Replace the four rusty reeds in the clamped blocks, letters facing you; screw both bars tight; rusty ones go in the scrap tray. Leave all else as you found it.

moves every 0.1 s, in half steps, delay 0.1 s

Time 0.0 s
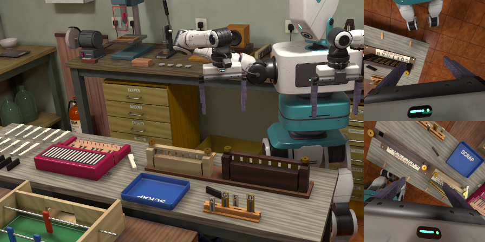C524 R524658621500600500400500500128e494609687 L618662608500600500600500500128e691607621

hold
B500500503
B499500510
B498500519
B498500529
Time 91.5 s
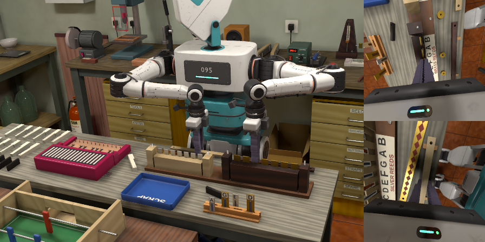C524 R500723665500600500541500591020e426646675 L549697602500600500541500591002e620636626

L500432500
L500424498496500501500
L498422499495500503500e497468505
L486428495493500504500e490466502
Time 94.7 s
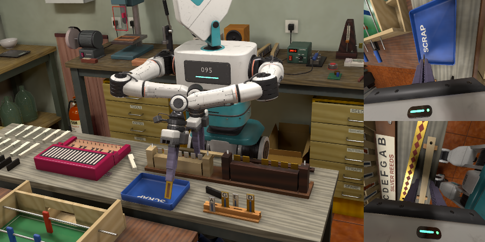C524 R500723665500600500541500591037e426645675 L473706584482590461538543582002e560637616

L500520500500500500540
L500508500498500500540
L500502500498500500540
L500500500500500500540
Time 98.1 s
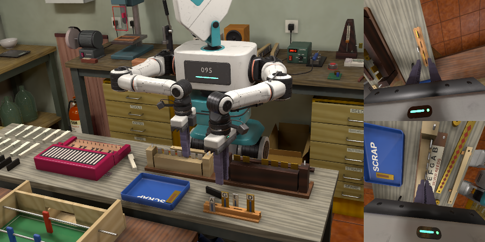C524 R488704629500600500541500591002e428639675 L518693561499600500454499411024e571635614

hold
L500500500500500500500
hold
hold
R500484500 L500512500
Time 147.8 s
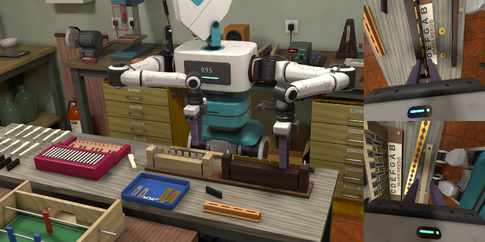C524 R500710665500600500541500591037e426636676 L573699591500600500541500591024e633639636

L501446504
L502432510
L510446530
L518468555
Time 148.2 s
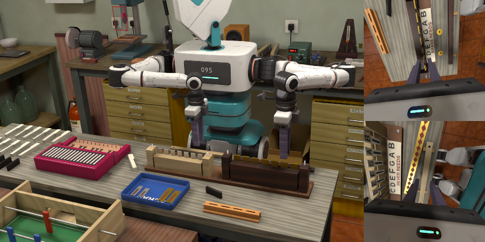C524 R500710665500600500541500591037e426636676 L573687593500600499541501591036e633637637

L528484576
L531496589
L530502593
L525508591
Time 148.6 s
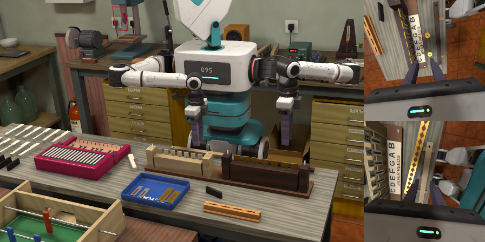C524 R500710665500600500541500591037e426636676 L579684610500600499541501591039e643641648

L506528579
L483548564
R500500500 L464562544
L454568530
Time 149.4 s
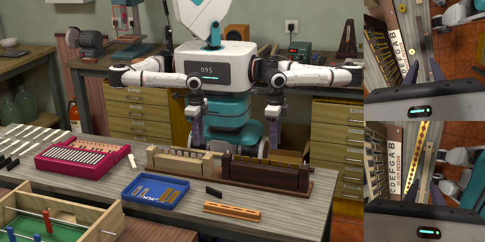C524 R500710665500600500541500591037e426636676 L571702630501600500541500591039e643643648

hold
hold
hold
hold
hold
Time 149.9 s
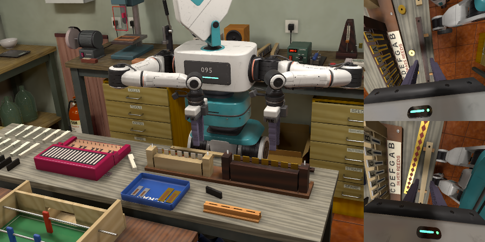C524 R500710665500600500541500591037e426636676 L571702630500600500541500591039e644643649

R500512500 L500510500
R500526500 L500526500
R500540500 L500548500
R500550500 L498564500
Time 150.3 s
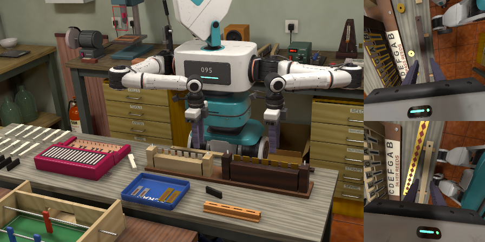C524 R500715665500600500541500591037e426639676 L571708630500600500541500591039e644644649

R500544500 L498566500
R500530500500500500463 L498558500500500502500
R500514500 L500542500
L500528500
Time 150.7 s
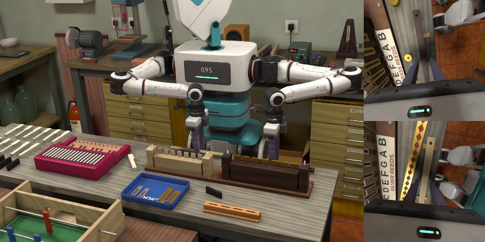C524 R500722665500600500541500591037e427643675 L571721630500600500541500591039e644646649

L500514500
hold
hold
L500500500500500500461
hold
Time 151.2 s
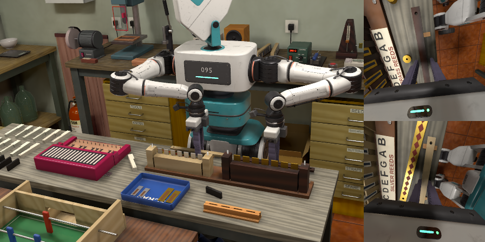C524 R500722665500600500541500591020e427643675 L571723630500600500541500591039e644646649

hold
hold
hold
hold
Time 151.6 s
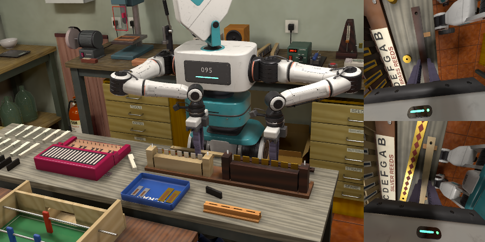C524 R500722665500600500541500591020e427643675 L571723630500600500541500591019e644646649

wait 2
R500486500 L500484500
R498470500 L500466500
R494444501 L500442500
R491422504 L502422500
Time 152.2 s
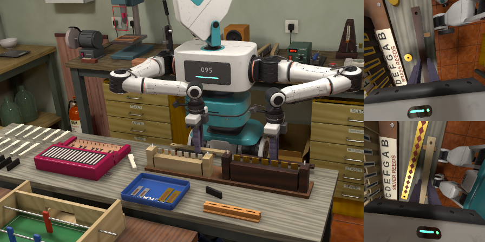C524 R500715665500600500541500591020e426640676 L571715630500600500541500591019e644645649

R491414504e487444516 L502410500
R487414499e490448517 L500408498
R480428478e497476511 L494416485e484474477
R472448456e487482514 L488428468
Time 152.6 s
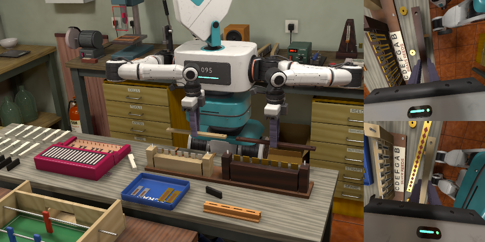C524 R497697663500600500541500591021e423630680 L571695628499600500541500591019e643642647

R465474435e486492512 L478456446
R461492421e491502506 L467484428
R458502416 L462498415
R458502416 L461500413
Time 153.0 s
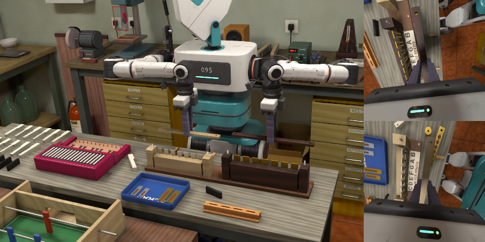C524 R488694647500600501541499591020e421630681 L564689614500600501541499591019e634637637

R464502425 L463500421
R471504435 L468504432
R479510458 L480510454
R488514478 L490514476
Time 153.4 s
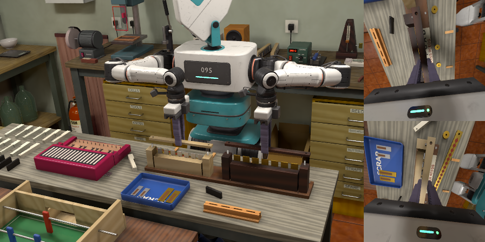C524 R481695633500600501541499591020e423632680 L558690599500600501541499591019e625636630

L498510490
R501502498 L500504498
hold
R500500500
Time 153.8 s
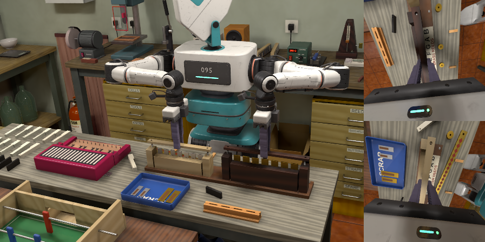C524 R481696632500600500541500591020e423633679 L557692598500600500541500591019e625636629

hold
R500502500 L500502500500502500500
R500504500 L500504502
R500506500 L500504502
R500506500 L500504500
R500506500 L500506500
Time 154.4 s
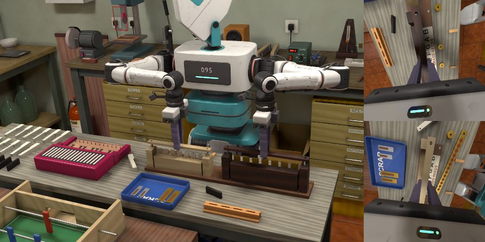C524 R481697632500600500541500591020e423633679 L557693598500600500542500591019e625636629

R500506500 L500506500
hold
L500504500
hold
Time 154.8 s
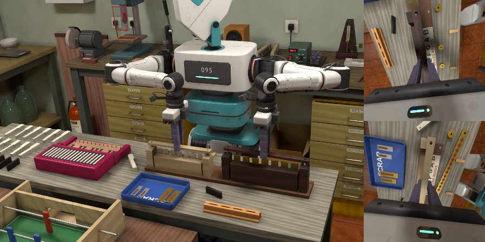C524 R481698632500600500541500591020e422634679 L557693598498600501542500591019e626637630

hold
R500506500 L501502498
R500512500 L501500498
R500516500
R500514500
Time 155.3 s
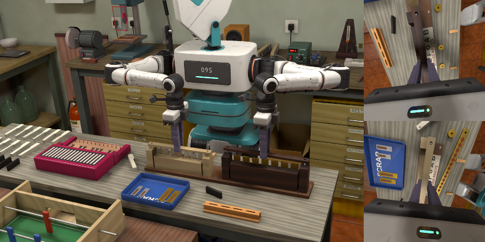C524 R481700632500600500541500591020e422635679 L557693598499600501541500591019e625637629

R500508500 L502500500
hold
L502498501
hold
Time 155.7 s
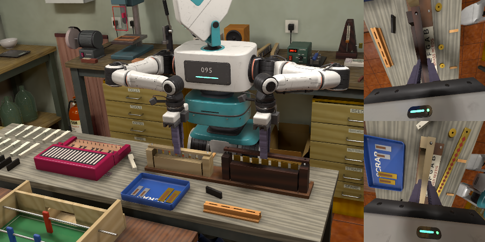C524 R481701632500600500541500591020e422635679 L557693598499600500541500591019e625637629

L501500504
hold
L499500502
L498500500
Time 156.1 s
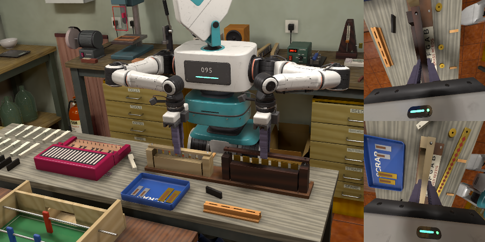C524 R481701632500600500541500591020e422635679 L557693598499600500541500591019e625637629

hold
L498500499
L500500498
hold
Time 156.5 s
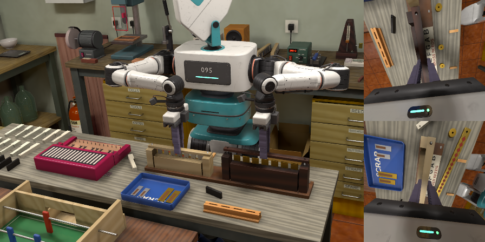C524 R481701632500600500541500591020e422635679 L557693598500600500541500591019e625637629

L502500500
hold
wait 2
L500502502
Le500492502
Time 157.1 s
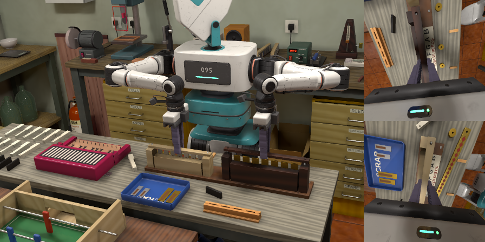C524 R481701632500600500541500591020e422635679 L557694598499600500541500591019e625637629

hold
L500498500
L500500500
L500506500
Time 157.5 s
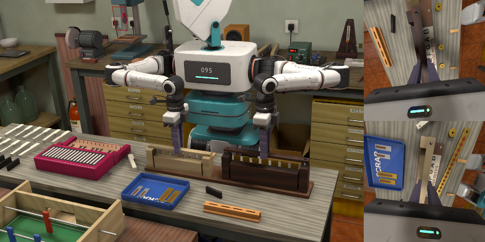C524 R481701632500600500541500591020e422635679 L557694598500600500541500591019e625636629

L500512500
L500514500
L500514500
hold
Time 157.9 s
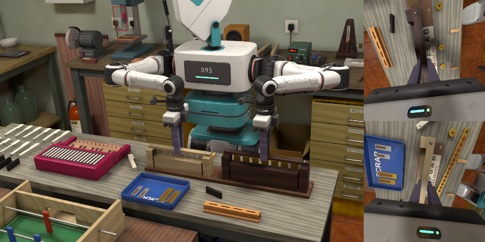C524 R481701632500600500541500591020e422635679 L557696598500600500541500591019e625637629

hold
L500502500
hold
hold
hold
R500502500500500500521 L500502500500500500521
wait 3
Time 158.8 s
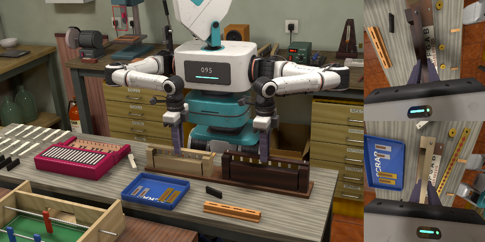C524 R481701632500600500541500591020e422635679 L557697598500600500541500591034e625637629

L500500500
hold
R500492500 L500490500
R500478500 L500476500
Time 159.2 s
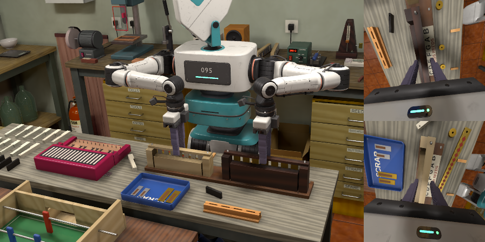C524 R481701632500600500541500591041e422635679 L557696598500600500541500591040e625637629

R500456500500494500500 L500458502500490500500
R500432500500482500500 L503438503500470500500
R511424510500470500500 L510440514500452500500
R528434528500458500500 L523460533500438500500
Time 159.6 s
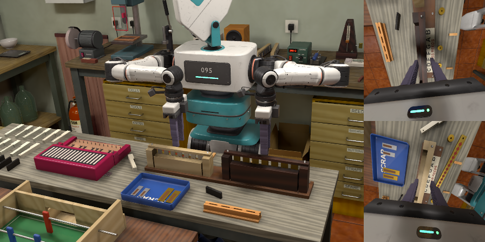C524 R482688633500600500529500596041e423629680 L558685599500600500521500598040e625633630

R545458546500450500500 L538482552500428500500
R556482558500452500500 L550496566500420500500
R565506553500454500500 L552516559502416500500
R571528535500452500500 L551540538502412501500
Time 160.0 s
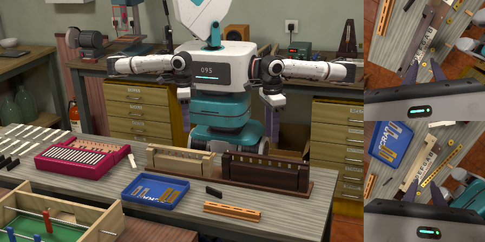C524 R494683644500600499492501600041e427627678 L568684612500600499463501593040e635636639

R571548511502450500500 L549564514502412501500
R567560489502452500500e557528463 L544578495502412500500
R563566473500454500500e556528467 L541584483502414500500
R562568470500454500500 L540584479500416500500
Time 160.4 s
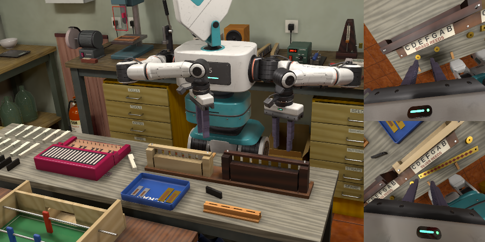C524 R509695643500600500456500590041e439632670 L578700612500600501413500549040e643643648

R561566472500456500500 L535572483498430500500
R559564472500458498500 L524550490498452500500
R550554477500464498500 L513526495500472500500
R535538485498476499500 L505510497
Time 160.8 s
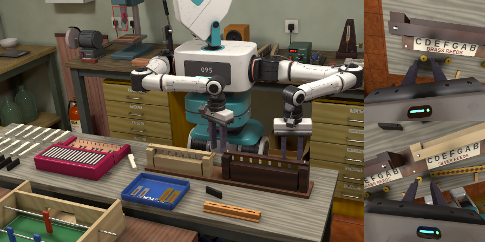C524 R522709638500600501430499572041e452640665 L584712610500600500401500512040e646645652

R518520491498486499500
R507506496
L498498500
hold
R498500500
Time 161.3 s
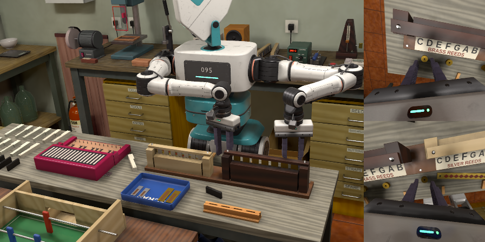C524 R524712636500600500426500567041e454642664 L584712610500600500401500511040e646645652

hold
hold
hold
R500510500 L500510500
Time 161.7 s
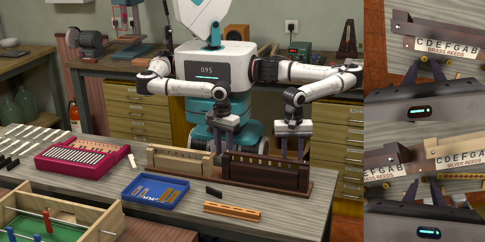C524 R524712636500600500426500567041e454642664 L584712610500600500401500511040e646645652

R500522500 L500522500
R500538500 L500536500
R500546500 L500546500
R500540500 L500540500
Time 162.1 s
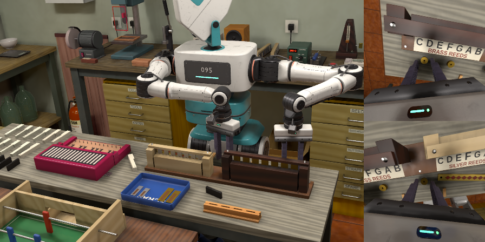C524 R524719636500600500426500567041e454646664 L584719610500600500401500511040e646646652

R500528500 L500526500
L500514500
R500504500
R500500500 L500500500
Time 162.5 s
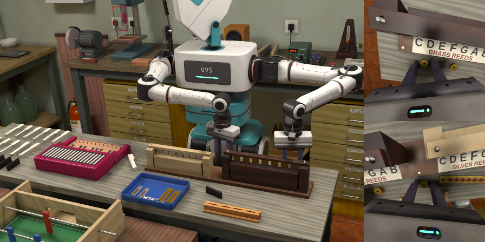C524 R524723636500600500426500567041e454647664 L584723609500600500401500511040e645646652

R500500500500500500460 L500498500500500500460
hold
L500500500
hold
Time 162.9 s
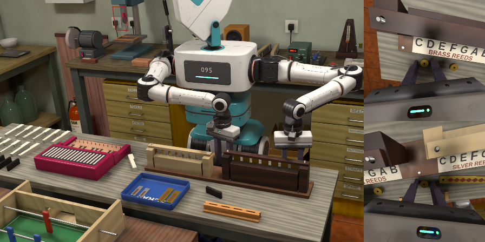C524 R524723636500600500426500567036e454648664 L584723609500600500401500511028e645646652

hold
hold
hold
hold
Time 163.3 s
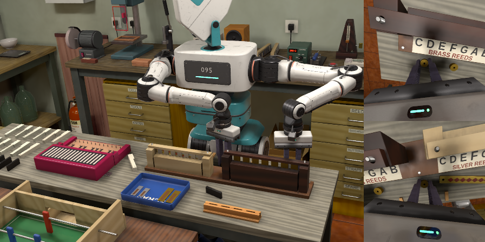C524 R524723636500600500426500567024e454648664 L584723610500600500401500511025e645646652

R500482500500498500500 L500486500
R498462500500490500500 L502466500500492500500
R491434504500462500500 L511440495500462500500
R484410508500432500500 L522420490500432500500
